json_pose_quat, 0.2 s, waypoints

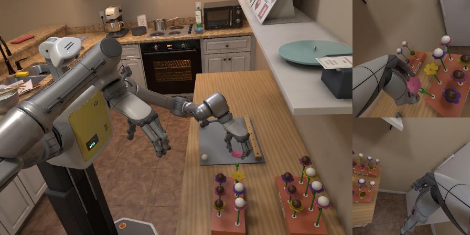R 464 -199 1348, 0 0 -100, 95 -32 0, 104, tips 9 -10 133, 25 112 135, 7 113 135, -11 113 131. L 667 170 1029, 0 0 -100, -93 37 0, 45, tips 13 -19 134, 26 -81 135, 6 -80 136, -11 -46 64. Base. Camera 754 -713 1776, -31 79 -53, 95 30 -11
{"right": {"position": [0.464, -0.199, 1.348], "rotation": [0.001, 0.813, 0.582, 0.000], "gripper": 0.104, "thumb": [0.009, -0.010, 0.133], "index": [0.025, 0.112, 0.135], "middle": [0.007, 0.113, 0.135], "ring": [-0.011, 0.113, 0.131]}, "left": {"position": [0.667, 0.170, 1.029], "rotation": [0.003, -0.559, 0.829, 0.000], "gripper": 0.045, "thumb": [0.013, -0.019, 0.134], "index": [0.026, -0.081, 0.135], "middle": [0.006, -0.080, 0.136], "ring": [-0.011, -0.046, 0.064]}, "base": [0.000, 0.000, 0.000]}

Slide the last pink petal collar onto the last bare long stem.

{"right": {"rotation": [0.001, 0.813, 0.582, 0.001]}, "left": {"position": [0.668, 0.170, 1.029], "rotation": [0.002, -0.559, 0.829, 0.000], "gripper": 0.030, "thumb": [0.014, -0.025, 0.133], "index": [0.026, -0.078, 0.135], "middle": [0.006, -0.078, 0.134]}}
